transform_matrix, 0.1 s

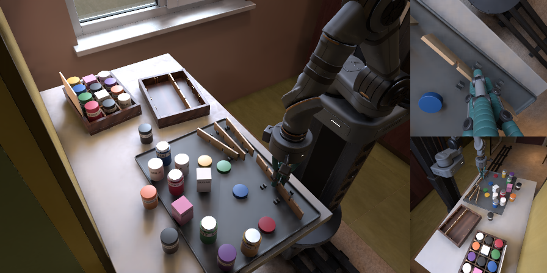R 368 121 31, 0 0 -100, -99 13 0, 11. Camera 853 464 779, -38 -58 -72, -84 53 2
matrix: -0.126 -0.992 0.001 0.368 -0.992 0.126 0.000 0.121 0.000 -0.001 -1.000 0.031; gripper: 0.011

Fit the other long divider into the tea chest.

matrix: -0.126 -0.992 0.002 0.368 -0.992 0.126 0.000 0.121 0.000 -0.002 -1.000 0.040; gripper: 0.000
